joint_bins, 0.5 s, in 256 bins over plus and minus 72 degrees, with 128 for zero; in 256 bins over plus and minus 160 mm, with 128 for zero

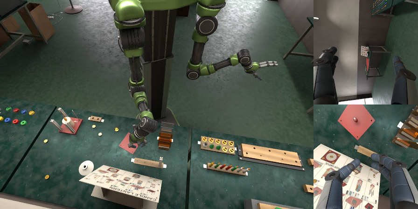R joints 8 -2 113 -41 -102 -109, 436 -341 206, 0 -1 -100, 2 100 -1, 25, tips 0 -22 146, 12 20 146, -12 20 146. L joints 59 -5 132 -1 -85 0, 339 664 411, 49 86 -14, -8 -12 -99, 126, tips 0 75 145, 12 -74 147, -12 -74 147. Torso joints 732. Base. Camera 818 -401 1176, -53 24 -81, 38 92 3

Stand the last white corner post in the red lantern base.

110 146 103 129 133 132 49 128 128 128 128 128 128 128 128 128 128 128 128 128 128 128 255 128 128 128 128 128 128 128 128 128 128 128 128 128
